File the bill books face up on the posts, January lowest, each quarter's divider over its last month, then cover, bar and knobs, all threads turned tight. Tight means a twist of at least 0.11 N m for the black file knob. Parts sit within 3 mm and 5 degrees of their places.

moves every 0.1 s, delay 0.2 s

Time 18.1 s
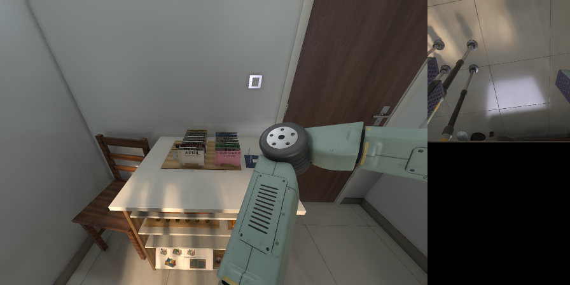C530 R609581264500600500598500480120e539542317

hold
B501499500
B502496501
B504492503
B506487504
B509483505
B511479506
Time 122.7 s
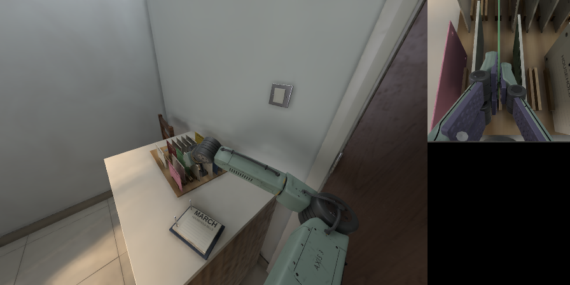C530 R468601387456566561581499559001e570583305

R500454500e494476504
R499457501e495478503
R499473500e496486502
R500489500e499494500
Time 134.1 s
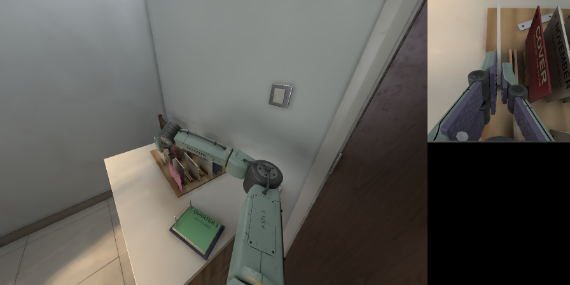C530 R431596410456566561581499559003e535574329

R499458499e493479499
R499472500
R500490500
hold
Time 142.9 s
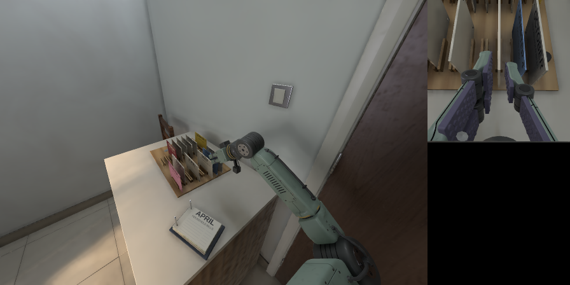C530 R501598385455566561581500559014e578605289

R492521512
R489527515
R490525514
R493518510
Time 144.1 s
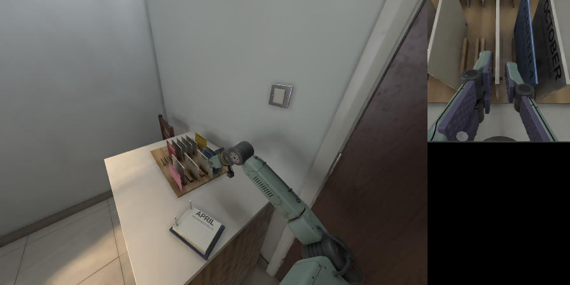C530 R496611392456566561581500559014e574611292

hold
hold
hold
hold
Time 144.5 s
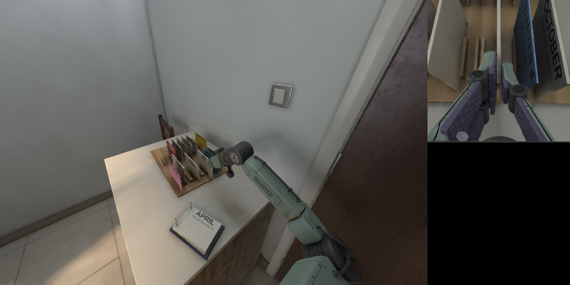C530 R496611392456566561581500559003e574611292

hold
hold
R500498500
R500492500
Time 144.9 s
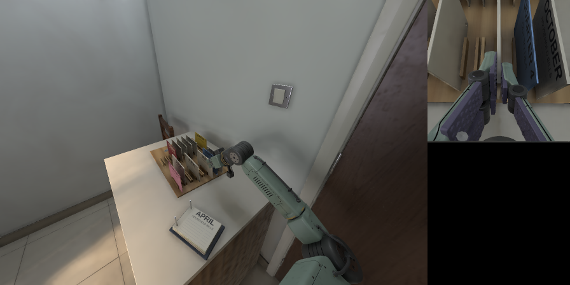C530 R496611392456566561581500559003e574611292

R500483500
R500472500
R500462500
R500457500e501472510
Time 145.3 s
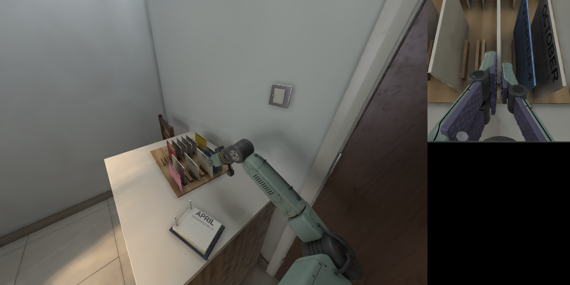C530 R496606392456566560581500559003e574607294

R500455501e500468511
R500454500e499469510
R499457500501500501500e498473508
R499472500
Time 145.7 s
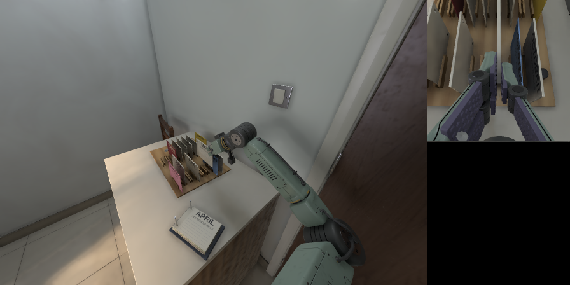C530 R496588392456566561581500559003e574594299

hold
hold
hold
hold
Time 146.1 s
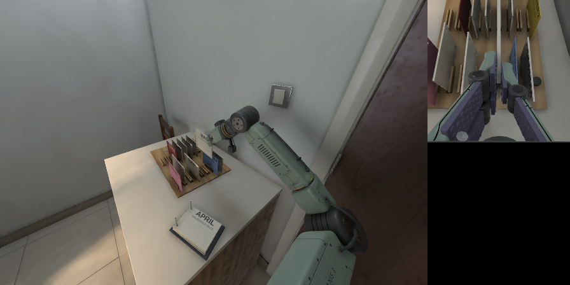C530 R496579392455566561581500559003e574590300

hold
R501496497494499505500
R501491493488498510500
R501490487485497512500
R501494482486497512500
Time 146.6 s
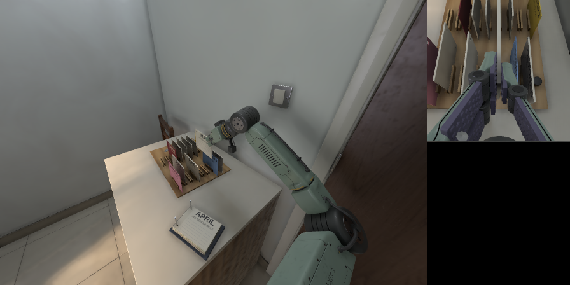C530 R496577391450567555580511560003e573590301

R502497477486498512500
R503499473485498512500
R504502470485497512500e506513490
R504504466485497513500e508517486
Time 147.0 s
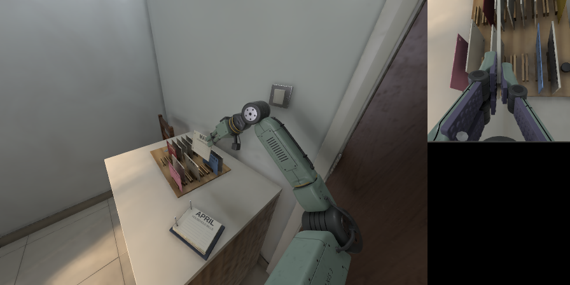C530 R497576383438567541575533558003e573593300

R504507463485497513500
R504509461485497512500
R504512460485497512500
R505513458485497512500e505532476
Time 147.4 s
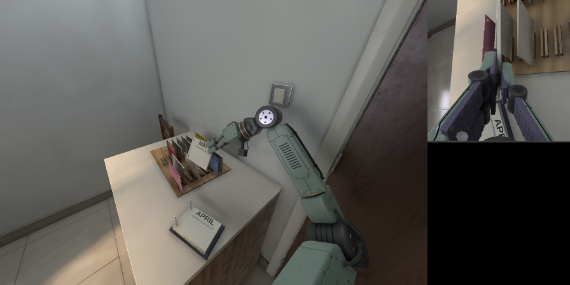C530 R498577369425562525564557551003e576601294

R505515458485497513500e503534474
R505518458485497513500e501537471
R504520460485497512500
R504522462485497512500
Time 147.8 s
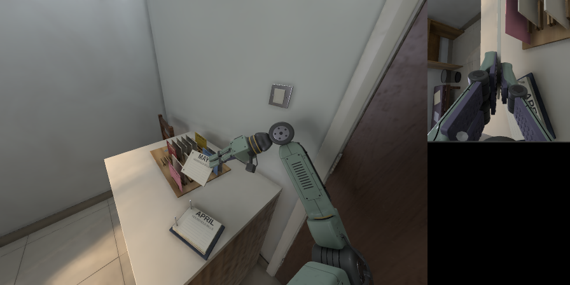C530 R500583352415551510550577539003e578616283

R504523465485497512500
R504525467485497512500
R503526472485496512500
R502527476485496512500e479537473
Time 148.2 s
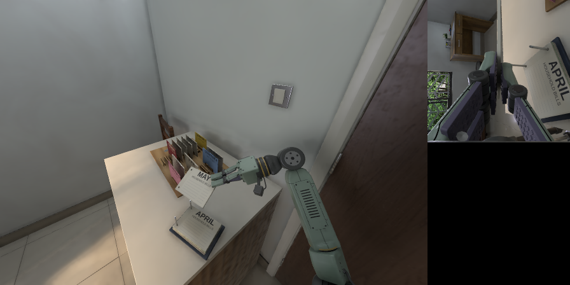C530 R502593334406533496532593520003e573633271

R501529481485497512500e477535474
R501530486486497512500e474533477
R501528492489498509500
R500524497493498505500
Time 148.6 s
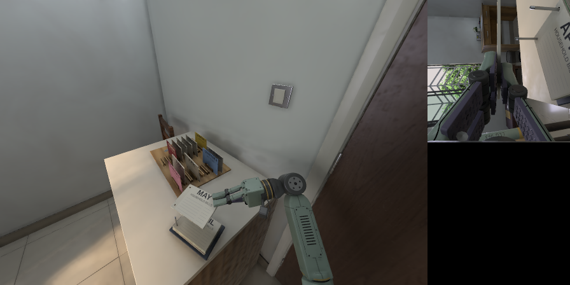C530 R503603327402517488516599503003e563648260

R500515499497499502500
hold
hold
hold
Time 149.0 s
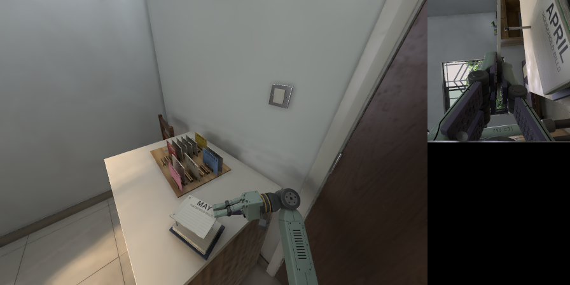C530 R503611325401508485509599495003e558653257

R500502501
R500505502
R500507501
R500508500500500499500
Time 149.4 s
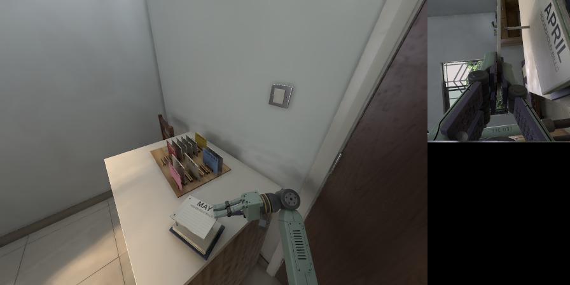C530 R503612326401508485509599495003e558653257

R500512500
R500514500499500498500
R500510500
hold
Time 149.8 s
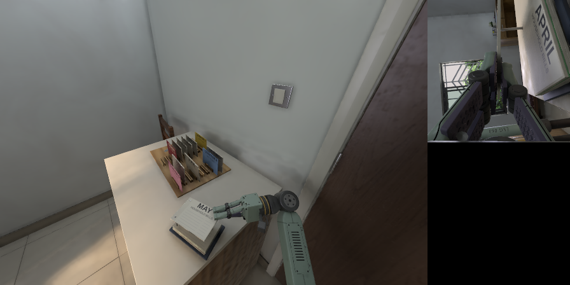C530 R503616326402509485510599495003e556655256

hold
hold
R500510501498500498500
R499519501497500496510
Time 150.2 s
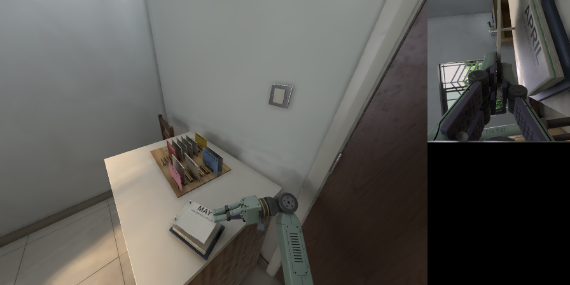C530 R503618326402510485511599494003e556655256

R499516500498500496508
R500506500499500498500e502499497
Re504498498
R502499500
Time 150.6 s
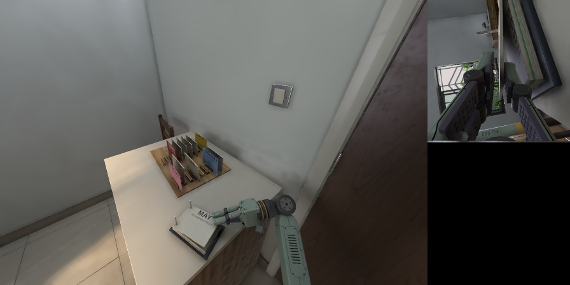C530 R503623326402514485515598491014e555656255

R507499501
R515497503
R524495504
R529493504501500499500
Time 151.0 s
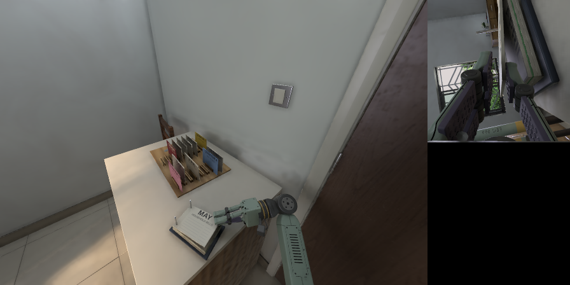C530 R506623326402514485515598491014e557654255

R523490505504501497500
R514488505508501494500e522480501
R503490507511501491500e525476500
R497493509514502489500e520479503
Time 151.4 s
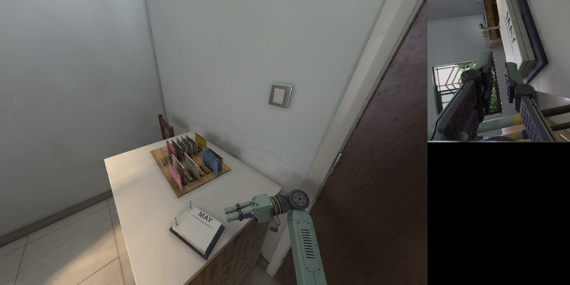C530 R515619328403519486520598496014e564648257

R492494514515502488500
R489492517515502488500
R487490521515502488500
R486488522515502489500
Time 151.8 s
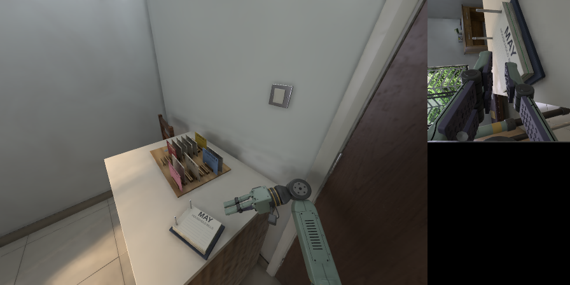C530 R513616334407537494536592515014e571640260

R484487525515502489500
R483486527515503489500
R483486528515503489500e508477522
R482485529516502488500
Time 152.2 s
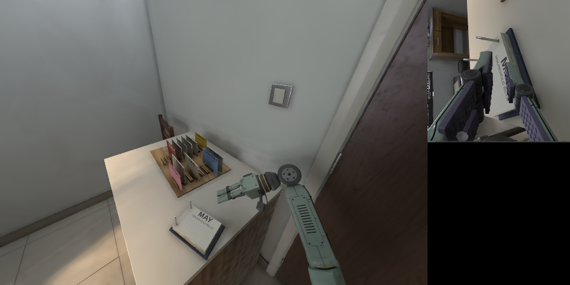C530 R506610344415552506551580533014e574632269

R482485529515502488500
R481485530516502489500e497482528
R482486529515503489500e495483527
R482486529515503489500e497480524
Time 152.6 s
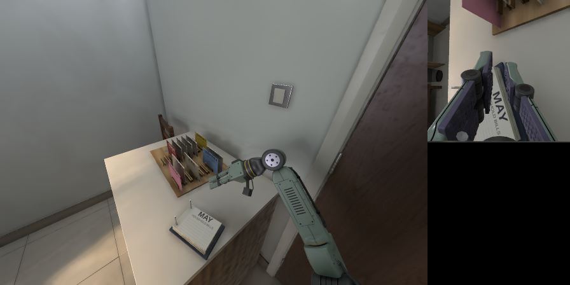C530 R498603358426564523565558549014e576622280

R483487527515502488500
R485489525516502488500
R487491523516503488500
R489493521515503489500
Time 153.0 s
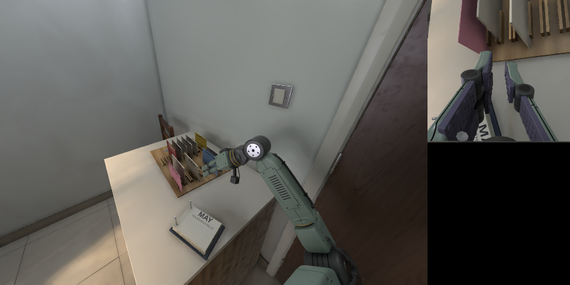C530 R491599368437569537574537556014e574613290

R490495517515502489500
R492497514515502489500
R493502511513502490500
R494507509510501492500
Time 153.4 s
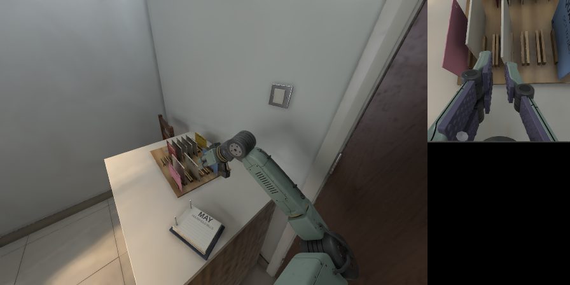C530 R487596375450568554580512559014e573608295

R497506506506501496500e501500499
hold
hold
hold
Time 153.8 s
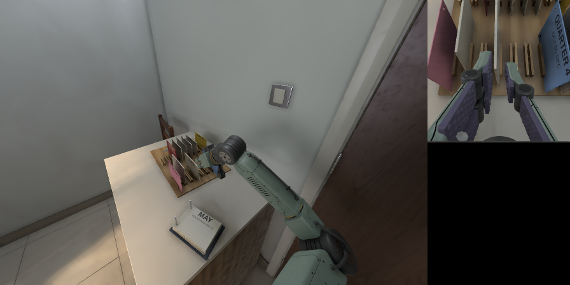C530 R486598378456566561581500559014e573607295

R493512505
R487522511500499500500
R486527514
R490525514
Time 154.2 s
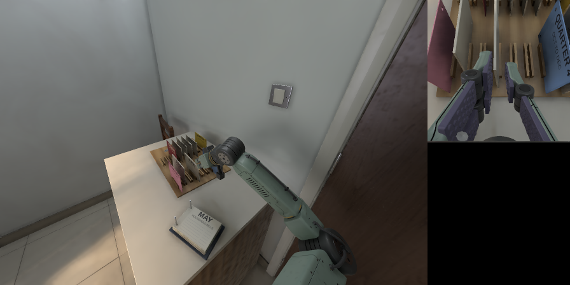C530 R483602380455566561581500559014e572610296

R494518511
R497512507
R499505504
hold
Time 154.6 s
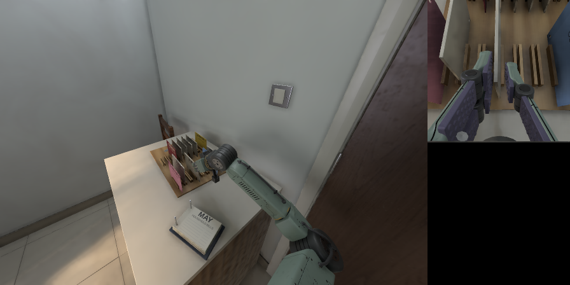C530 R480610384455566561581500559014e569614298

R500500500
R500500499500500500486
hold
hold
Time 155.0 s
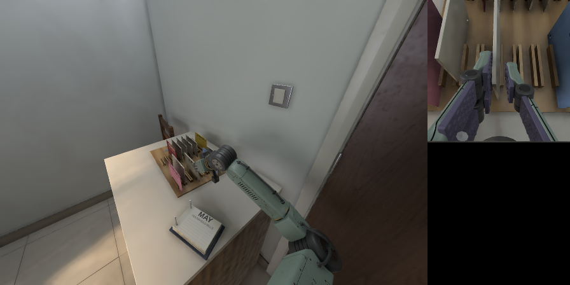C530 R480611385455566561581500559013e569615298

hold
hold
hold
hold
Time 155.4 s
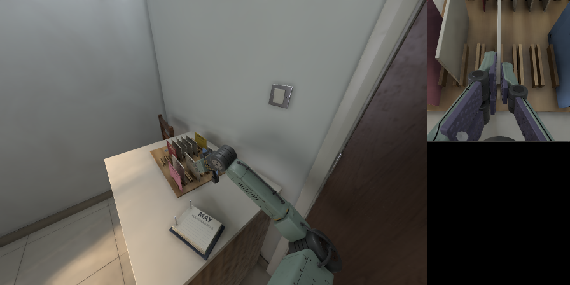C530 R480611385455566561581500559003e569615298

hold
R500498500
R500492500
R500484500e502486505
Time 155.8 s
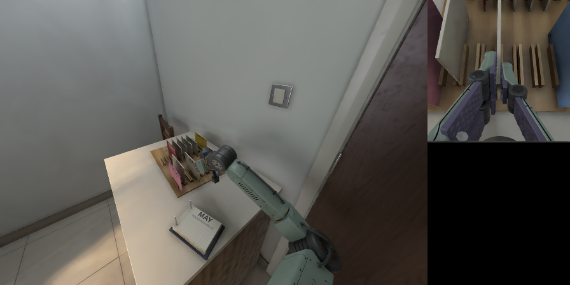C530 R480610385455566561581500559003e569615298

R500472500e502478509
R500462500e501474511
R500457500e499471513
R500454500501500500500e499469512
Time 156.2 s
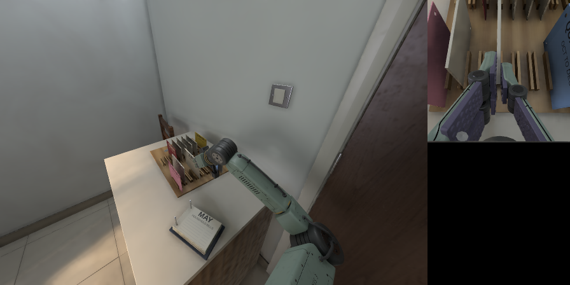C530 R480600385455566560581500559003e569607301

R500454500e497469512
R500457500e497471510
R500472500
R500489500
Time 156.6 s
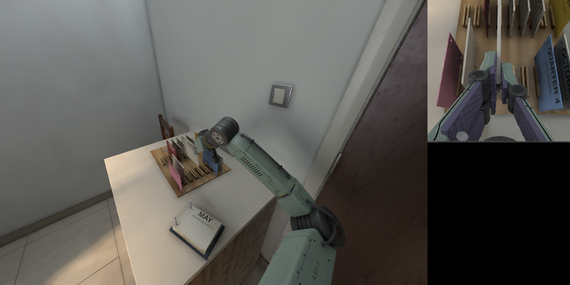C530 R480581385456566561581500559003e568594306

hold
hold
hold
hold
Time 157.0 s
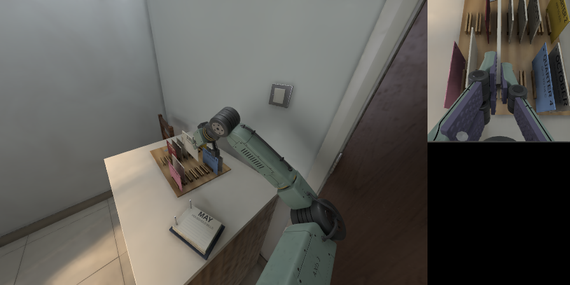C530 R480578385455566561581500559003e568592307

R500501500
hold
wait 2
R501496498494499505500
R502492494488498510500
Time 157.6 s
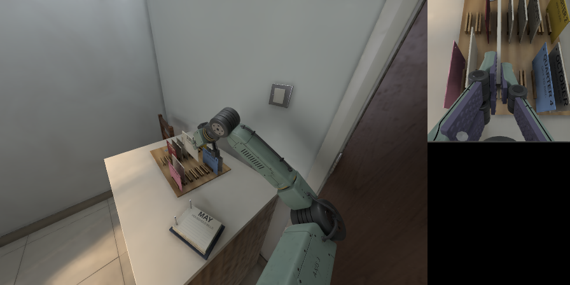C530 R480579385455566561581500559003e568592307

R504491489485497513500
R505493484486497512500
R507496479486497512500
R509499476485498512500
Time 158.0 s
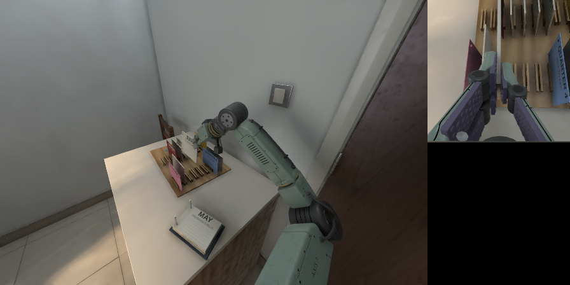C530 R481576380443568547577523560003e567594307

R511503473485498512500e508517487
R512505469485497512500e508520485
R513507467485497512500e508523483
R514509465485497513500e507529480
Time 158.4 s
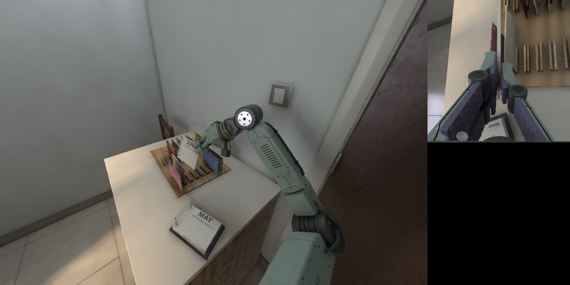C530 R486577368429564529567551554003e570601302

R514511464485497513500
R514513463485497512500
R514516463485497512500
R515518464485497512500
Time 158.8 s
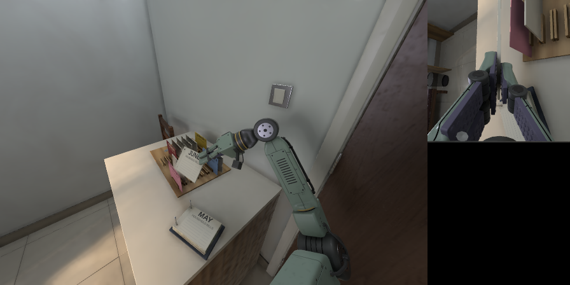C530 R491581355418556515556570544003e572614293

R514520465485496512500
R513521466485496512500e494537470
R512523468485497512500e490537468
R512524472485497512500e486537470
